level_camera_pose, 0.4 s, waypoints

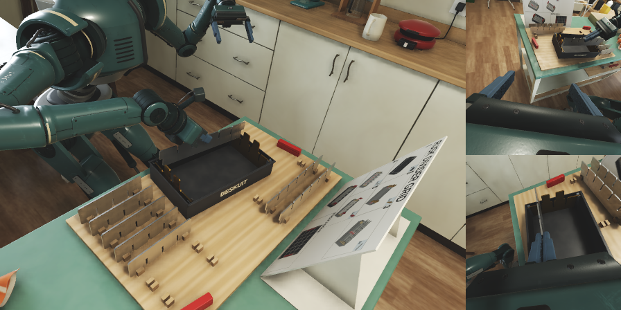R -9 510 682, 57 66 49, 65 0 -76, 3. L 57 404 1123, 30 56 -77, -93 0 -37, 110. Base. Camera 633, 8 63 77, 99 -12 0
R498627420557566549565500424003 L514601531530556423407500463110 B500500500

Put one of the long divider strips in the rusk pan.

R498628421557567548565500424000
